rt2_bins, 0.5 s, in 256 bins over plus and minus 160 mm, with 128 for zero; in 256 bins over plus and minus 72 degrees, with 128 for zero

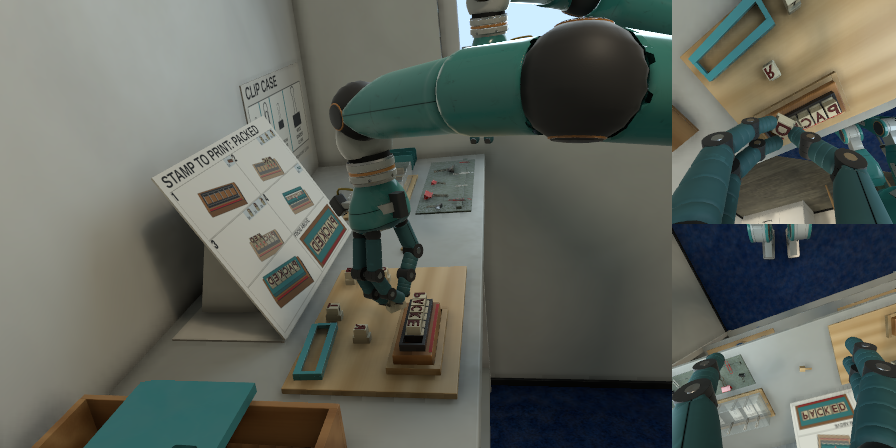R 480 0 222, 0 0 -100, 0 100 0, 126, tips 0 -75 146, 12 74 147, -12 74 147. L 509 379 94, -11 7 -99, -30 -95 -4, 8, tips 0 13 144, 12 -15 147, -12 -8 145. Camera 194 975 446, 51 -78 -35, -86 -50 -15

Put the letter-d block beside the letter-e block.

0 128 128 128 128 128 128 0 128 128 128 128 128 128 128 128 128 104 149 122 129 130 76 255 128 128 128 128 128 128 128 128 128
